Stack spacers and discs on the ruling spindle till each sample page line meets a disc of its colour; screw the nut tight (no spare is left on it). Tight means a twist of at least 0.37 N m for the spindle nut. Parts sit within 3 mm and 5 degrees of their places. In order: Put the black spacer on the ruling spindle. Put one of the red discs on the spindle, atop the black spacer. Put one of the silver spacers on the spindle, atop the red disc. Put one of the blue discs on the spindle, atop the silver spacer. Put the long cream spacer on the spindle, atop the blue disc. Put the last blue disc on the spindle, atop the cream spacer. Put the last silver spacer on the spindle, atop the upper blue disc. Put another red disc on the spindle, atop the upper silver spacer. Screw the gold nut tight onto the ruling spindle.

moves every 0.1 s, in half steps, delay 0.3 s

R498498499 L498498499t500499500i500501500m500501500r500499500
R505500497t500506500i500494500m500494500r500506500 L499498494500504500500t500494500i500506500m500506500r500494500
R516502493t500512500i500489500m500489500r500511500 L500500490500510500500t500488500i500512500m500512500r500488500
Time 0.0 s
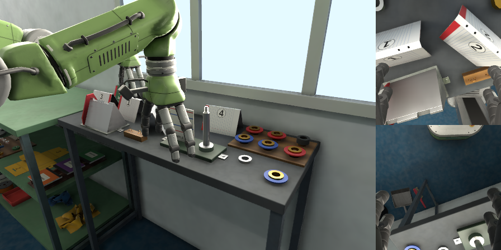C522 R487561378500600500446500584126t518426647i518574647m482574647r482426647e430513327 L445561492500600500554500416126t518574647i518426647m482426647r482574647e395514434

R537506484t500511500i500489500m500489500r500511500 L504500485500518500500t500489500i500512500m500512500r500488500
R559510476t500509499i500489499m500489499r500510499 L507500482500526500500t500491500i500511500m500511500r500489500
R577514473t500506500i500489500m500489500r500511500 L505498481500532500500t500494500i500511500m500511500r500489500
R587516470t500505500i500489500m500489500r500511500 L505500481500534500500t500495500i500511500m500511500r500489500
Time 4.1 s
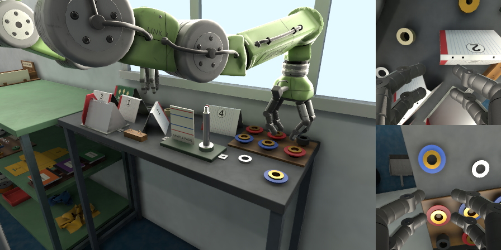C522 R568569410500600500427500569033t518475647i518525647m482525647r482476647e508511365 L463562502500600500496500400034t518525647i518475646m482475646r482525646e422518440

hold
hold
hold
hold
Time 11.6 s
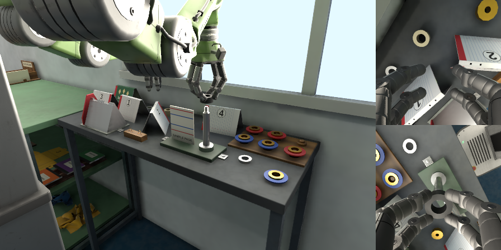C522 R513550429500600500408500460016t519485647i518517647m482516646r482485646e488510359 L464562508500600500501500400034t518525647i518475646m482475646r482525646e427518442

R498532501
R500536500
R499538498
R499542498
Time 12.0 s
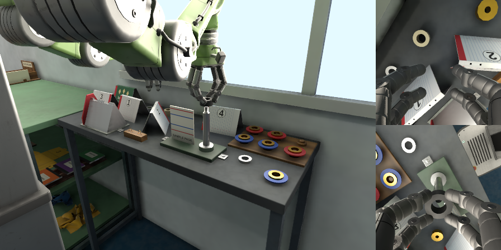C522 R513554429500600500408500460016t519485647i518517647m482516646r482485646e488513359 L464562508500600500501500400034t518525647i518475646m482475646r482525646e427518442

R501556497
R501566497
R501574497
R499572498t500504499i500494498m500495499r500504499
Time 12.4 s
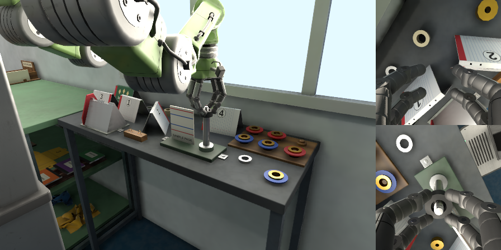C522 R513566429500600500408500460016t519485647i518517647m482516646r482485646e488518358 L464562508500600500501500400034t518525647i518475646m482475646r482525646e427518442

R499556498502500499500t500501500i500498500m500498500r500501500
R499538498t500499500i500501500m500501500r500499500
R501518497t500499500i500501500r500499500
R499506496t500498500i500502500m500502500r500498500
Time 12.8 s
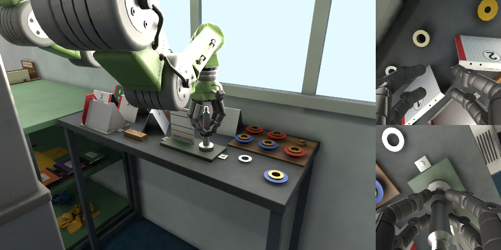C522 R513580429500600500408500460017t519484647i518517647m482516647r482484647e487525357 L464562508500600500501500400034t518525647i518475646m482475646r482525646e427518442

Rt500497500i500502500m500503500r500497500
Rt500493500i500506500m500506500r500494500
Rt500492500i500507500m500508500r500493500
Ri500505500m500505500
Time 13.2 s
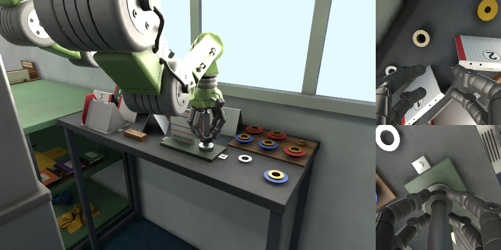C522 R513582429500600500408500460022t519481647i518519647m482519647r482482647e487526357 L464562508500600500501500400034t518525647i518475646m482475646r482525646e427518442

Rt500498500
R499496498r500498500
R499484498
R499468498t500499500i500501500m500502500r500498500
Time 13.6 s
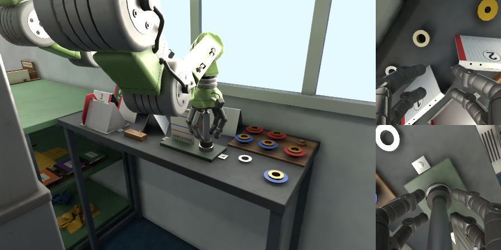C522 R513582429500600500408500460034t519475647i518525647m482525647r482476647e487526357 L464562508500600500501500400034t518525647i518475646m482475646r482525646e427518442

R501440497t500493500i500507500m500507500r500493500
R499416498t500488500i500512500m500512500r500488500
R499408498t500490499i500511499
R503414498
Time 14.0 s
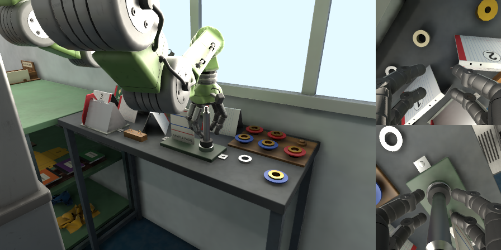C522 R513575429500600500408500460037t519473647i518527647m482527647r482473647e487524357 L464562508500600500501500400034t518525647i518475646m482475646r482525646e427518442

R520432494
R541450490m500502500
R569468486
R593482482
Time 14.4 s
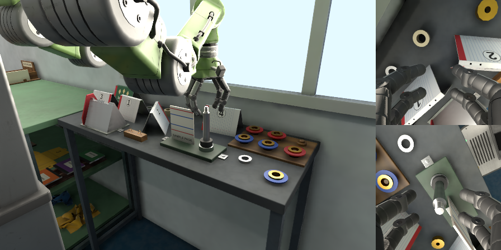C522 R516556429500600501408500460058t519463646i518537646m482537647r482463647e488516359 L464562508500600500501500400034t518525647i518475646m482475646r482525646e427518442

R602498481
R604510480
R601522479
R599532480e541504519
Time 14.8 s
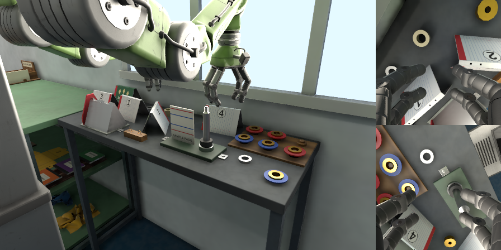C522 R533553426499600500408500460058t519463646i518538646m482537647r482463647e494511362 L464562508500600500501500400034t518525647i518475646m482475646r482525646e427518442

R595544481e543504517
R593550482e544512516 Le501498502
R589556482
R584562483
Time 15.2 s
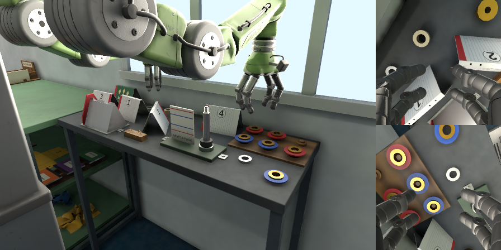C522 R554560422499600500408499460058t519463646i518538646m482537647r482463647e503512366 L464562508500600500501500400034t518525647i518475646m482475646r482525646e427518442

R574568485
R560568489
R536556493
R515538497
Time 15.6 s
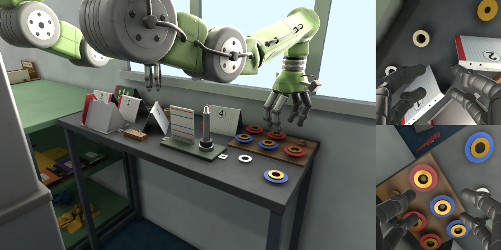C522 R572573418499600500408499460058t519463646i518538646m482538647r482463647e513515370 L464562508500600500501500400034t518525647i518475646m482475646r482525646e427518442

R502518499
R497504499
R497500499
hold
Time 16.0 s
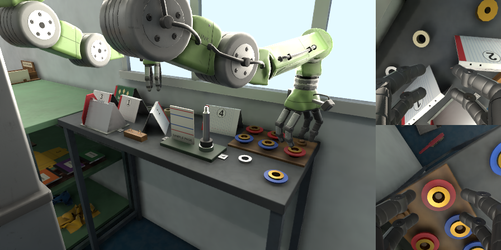C522 R578582418500600500408500460058t519463646i518538646m482538647r482463647e517517371 L464562508500600500501500400034t518525647i518475646m482475646r482525646e427518442

hold
hold
hold
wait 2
R499510498
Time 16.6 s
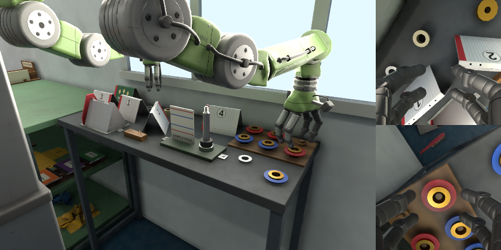C522 R578582418500600500408500460058t519463646i518538646m482538647r482463647e516517370 L464562508500600500501500400034t518525647i518475646m482475646r482525646e427518442

R499522498
R499530498
R499530498499500498500t500503500i500497500m500497500r500503500
R497526499t500505500i500495500m500495500r500505500
R497520499m500495500r500505500
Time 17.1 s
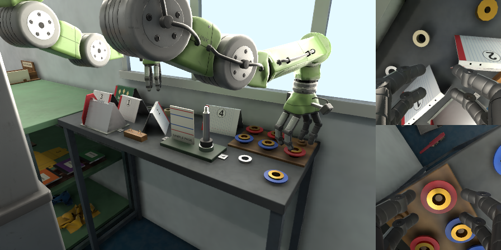C522 R578586418500600500408500460058t519463646i518538646m482538647r482463647e517518371 L464562508500600500501500400034t518525647i518475646m482475646r482525646e427518442

R498510497t500505500i500495500m500495500r500505500
Rt500505500i500495500m500495500r500506500
Rt499500500i500501500m500499500r500506500
Rt500502500i500496500m500496499r500504499
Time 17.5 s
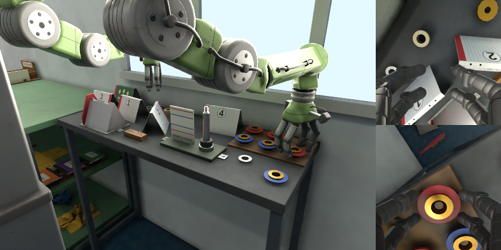C522 R578591418501600499408500460050t519468646i518534646m482533647r482468647e516520371 L464562508500600500501500400034t518525647i518475646m482475646r482525646e427518442

Rt500506499i500491499m500490498r500508498
Ri500490498
hold
Rm500492498
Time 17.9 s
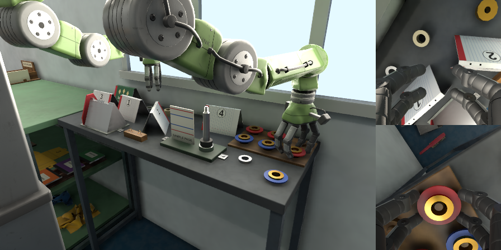C522 R578591418501600500408500460048t519469647i518533647m482532647r482470647e516520371 L464562508500600500501500400034t518525647i518475646m482475646r482525646e427518442

hold
R499490498
R499482498
R497474499
R494466499
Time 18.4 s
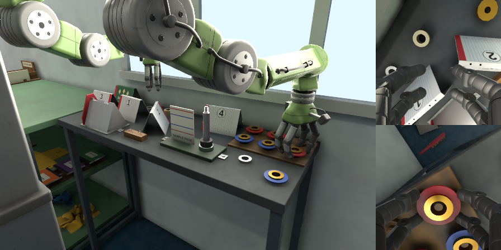C522 R578590418501600500408500460047t519469647i518532646m482530646r482470647e516520371 L464562508500600500501500400034t518525647i518475646m482475646r482525646e427518442

R482450502
R466434506
R443428508
R428428511
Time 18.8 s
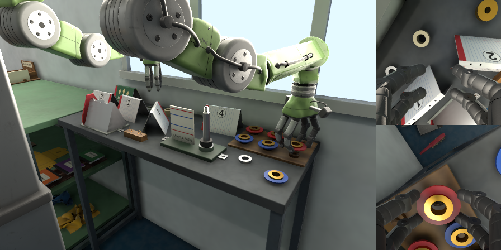C522 R576583418501600500408501460047t519469647i518532646m482530646r482470647e515518370 L464562508500600500501500400034t518525647i518475646m482475646r482525646e427518442

R419430512
R416434514
R412438515
R410444516
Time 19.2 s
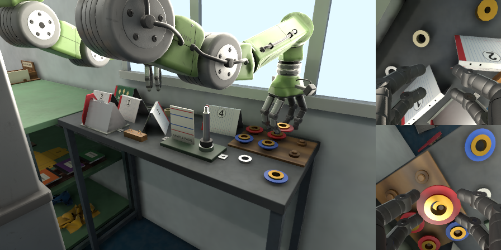C522 R563568420501600500408501460047t519469647i518532646m482530646r482470647e506516367 L464562508500600500501500400034t518525647i518475646m482475646r482525646e427518442

R407452515499500503500
R404458515
R400466515
R398478516
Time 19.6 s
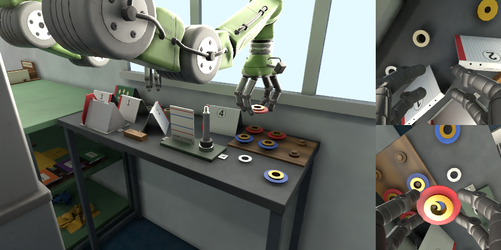C522 R541555424501600500408501460047t519469647i518532646m482530646r482470647e498513364 L464562508500600500501500400034t518525647i518475646m482475646r482525646e427518442

R401492517
R409502514e477500491
R432506509
R458506506
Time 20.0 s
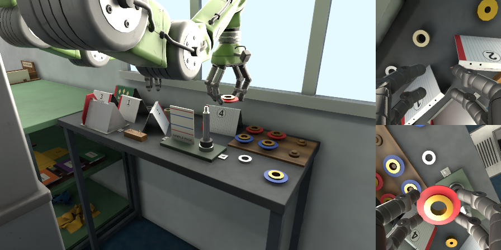C522 R523551428501600500408501460047t519469647i518532646m482530646r482470647e491512361 L464562508500600500501500400034t518525647i518475646m482475646r482525646e427518442

R479504502t500506498m500494499
hold
hold
hold
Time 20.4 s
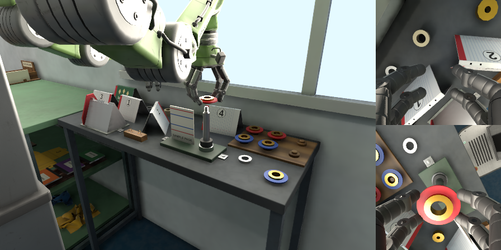C522 R512553430501600500408501460047t519469647i518532646m482530646r482470647e488512360 L464562508500600500501500400034t518525647i518475646m482475646r482525646e427518442

hold
R501508497
R501520497
R502528499
